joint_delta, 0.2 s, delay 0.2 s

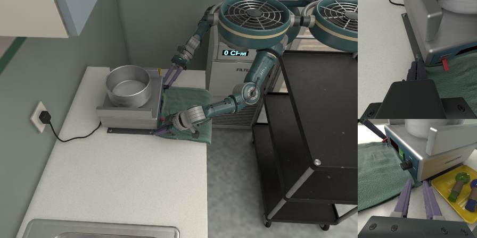R joints 59 2 -84 70 -150 25 33, 445 178 938, 51 72 -47, 82 -58 0, 25. L joints 34 53 -3 53 74 -65 -45, 461 470 935, 66 -16 -74, -22 -98 2, 3. Torso joints 583. Camera 337 1072 1796, 4 -62 -79, -100 -5 0

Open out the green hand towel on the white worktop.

R490519535605461627548505 L515495500475507500475503
